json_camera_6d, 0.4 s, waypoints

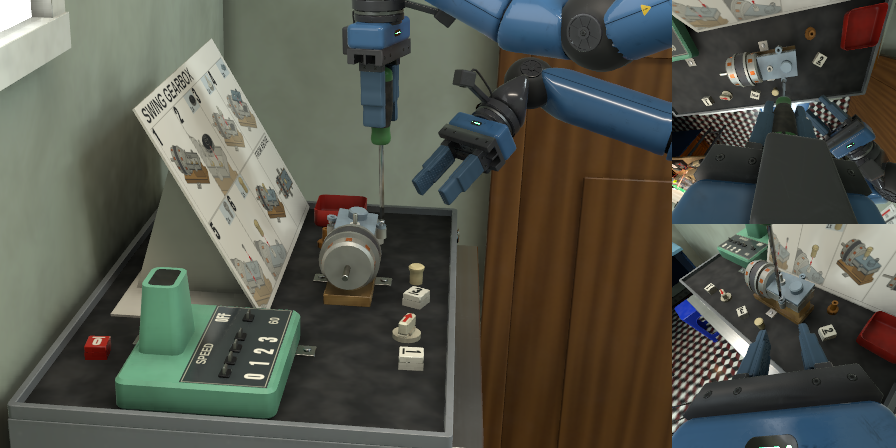R 138 -51 1561, -65 69 -32, -65 -28 71, 42. L 58 -143 1463, 3 95 32, 43 -30 85, 30. Base. Camera 596, 2 -94 -35
{"right": {"position": [0.138, -0.051, 1.561], "rotation": [-0.399, -0.666, -0.630, -0.650, -0.278, 0.707], "gripper": 0.042}, "left": {"position": [0.058, -0.143, 1.463], "rotation": [-0.901, -0.116, 0.418, 0.433, -0.300, 0.850], "gripper": 0.030}, "base": [0.000, 0.000, 0.000]}

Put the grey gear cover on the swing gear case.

{"right": {"position": [0.139, -0.051, 1.561], "rotation": [-0.399, -0.666, -0.630, -0.650, -0.279, 0.707], "gripper": 0.041}, "left": {"position": [0.059, -0.143, 1.463], "rotation": [-0.173, -0.309, 0.935, 0.985, -0.078, 0.156], "gripper": 0.000}, "base": [0.000, 0.000, 0.000]}
